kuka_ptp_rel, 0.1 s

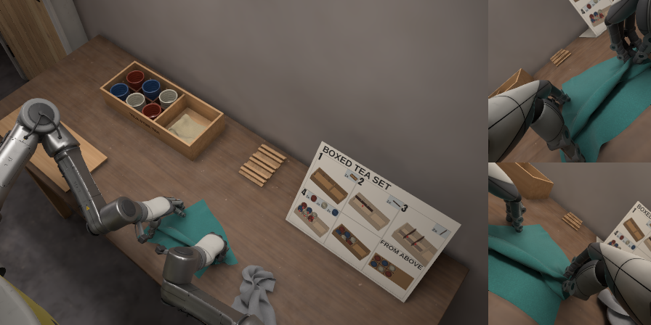R joints 70 56 -93 135 25 -79 103, 548 -116 26, 5 0 -100, 100 7 5, 0, tips 18 45 133, 25 61 135, 6 60 135, -11 56 131. L joints 85 48 -109 133 28 -75 117, 535 68 15, 2 0 -100, -100 8 -2, 104, tips 9 11 133, 25 -110 136, 7 -114 135, -12 -113 132. Torso joints 634. Base. Camera 230 -558 1300, 41 38 -83, 66 -75 -2

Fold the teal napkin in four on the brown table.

L: SET_index({index_x 0.2, index_y -1.0, index_z -0.2})
